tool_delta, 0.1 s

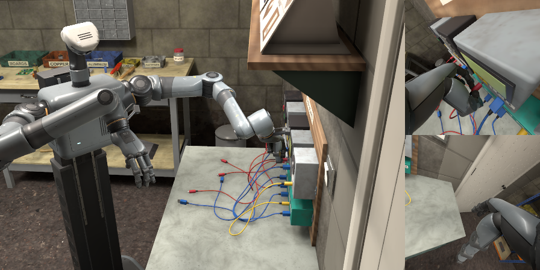R -210 661 1082, 0 100 0, 63 0 -78, 96, tips 17 -13 122, 29 106 123, 6 107 125, -18 107 121. L 266 808 1379, 14 98 -15, -38 -9 -92, 1, tips 27 -34 107, 25 -57 109, 6 -45 63, -14 -43 57. Base. Camera 1002, -1 45 89, 100 3 0

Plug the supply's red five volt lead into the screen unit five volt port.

R500500500 L503500501501503498500t501483492i499517488m500500500r500500500 B500500500
